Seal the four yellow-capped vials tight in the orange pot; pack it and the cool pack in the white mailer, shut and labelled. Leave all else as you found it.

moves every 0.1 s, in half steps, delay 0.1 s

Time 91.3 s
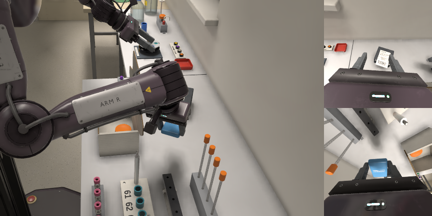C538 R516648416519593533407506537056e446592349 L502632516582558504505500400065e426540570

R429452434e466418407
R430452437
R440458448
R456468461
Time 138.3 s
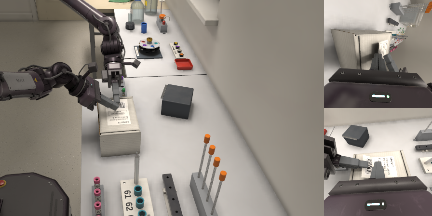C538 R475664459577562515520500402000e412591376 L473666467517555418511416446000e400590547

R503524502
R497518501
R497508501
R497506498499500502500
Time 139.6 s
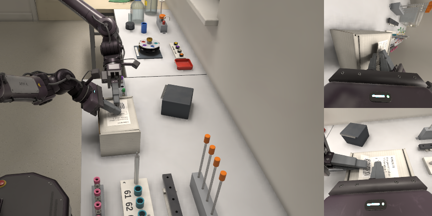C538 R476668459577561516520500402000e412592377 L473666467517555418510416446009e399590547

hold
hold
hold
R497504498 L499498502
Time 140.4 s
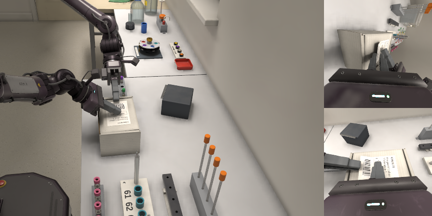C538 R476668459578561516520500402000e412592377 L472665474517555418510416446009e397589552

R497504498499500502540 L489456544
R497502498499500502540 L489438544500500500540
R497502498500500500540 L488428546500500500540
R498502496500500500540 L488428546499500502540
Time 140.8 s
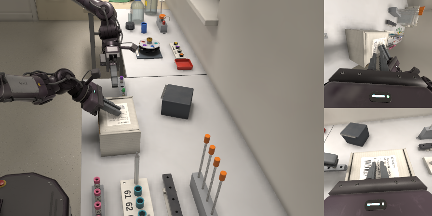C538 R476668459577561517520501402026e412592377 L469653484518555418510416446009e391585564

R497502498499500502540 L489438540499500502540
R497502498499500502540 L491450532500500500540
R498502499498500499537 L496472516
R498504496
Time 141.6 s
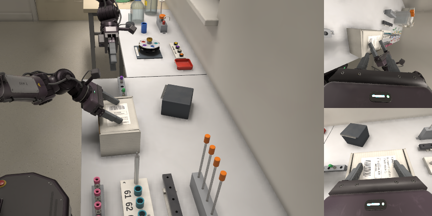C538 R476668459578561516520501402092e412592378 L468643491517555418511416446050e388581570

R496484495
R495462493
R488446481
R478442467 L496498500
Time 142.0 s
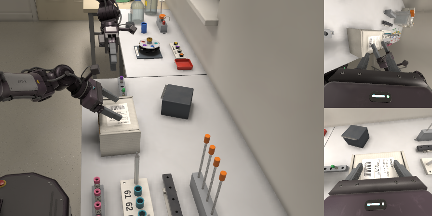C538 R476663458577561516520500402092e412591375 L468643491517555418511416447050e388581570

R470440455
R467438453
R471446458 L498498499
R479460468
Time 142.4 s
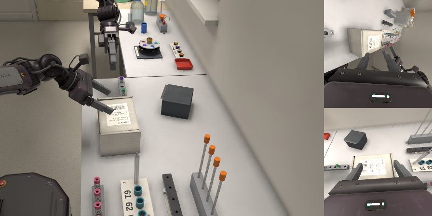C538 R469649448577562516520500402092e410581362 L468643491517555418511416446050e387581571

R487478483
hold
hold
hold
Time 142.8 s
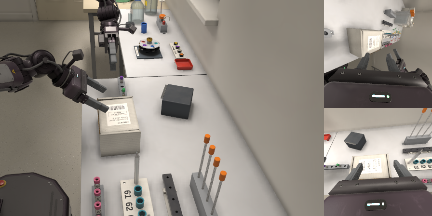C538 R467646445577562516520500402092e409579359 L468643491517555418511416446050e388581570

hold
hold
R498500499
hold
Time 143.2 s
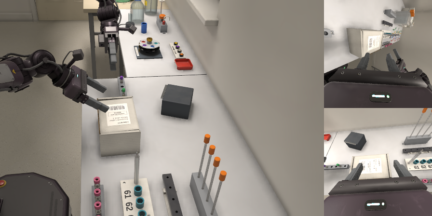C538 R467646445577562516520500402092e409579360 L468643491517555418511416446050e388581571

hold
hold
hold
hold
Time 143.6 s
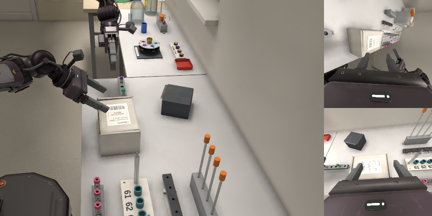C538 R468646445577561516520500402092e409579359 L468643491517555418511416446050e388581571

done
